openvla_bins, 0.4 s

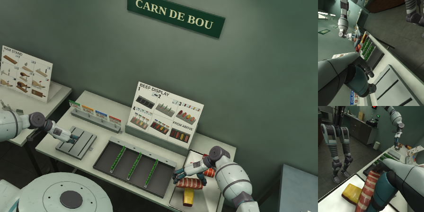R 167 425 1487, -13 78 62, -99 -13 -4, 119, tips 21 -26 145, 30 137 149, 6 137 150. L -522 187 1567, 9 24 97, -92 -34 17, 23, tips 21 -36 153, 30 -79 154, 6 -79 155. Base. Camera 1492, 11 -66 -75

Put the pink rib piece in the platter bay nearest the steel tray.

109 121 131 122 166 172 255 129 128 128 128 128 128 128 127 129 128 128 128 128 128 128 49 128 128 128 128 128 128 128 128 128 128 128 128
